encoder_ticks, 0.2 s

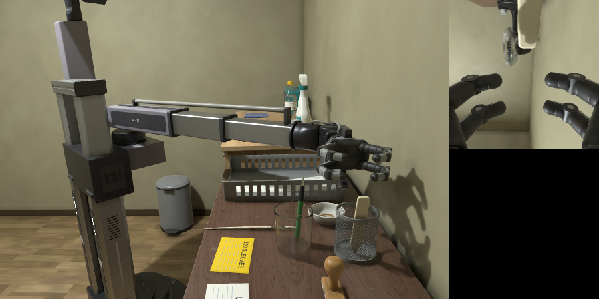R joints 78 212 212 -92 -57 -2, 61 -1058 194, -71 -70 3, 70 -71 -5, 44, tips 18 -31 131, 18 30 131, -18 30 131, -18 -30 131. Torso joints 657. Camera -482 -1352 402, 59 76 -27, 78 -63 -6
2937,212,212,1004,1399,2028,44,18,-31,131,18,30,131,-18,30,131,-18,-30,131,657

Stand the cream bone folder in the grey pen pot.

2927,203,203,898,1382,2090,60,18,-38,139,18,38,138,-18,38,138,-18,-38,138,657
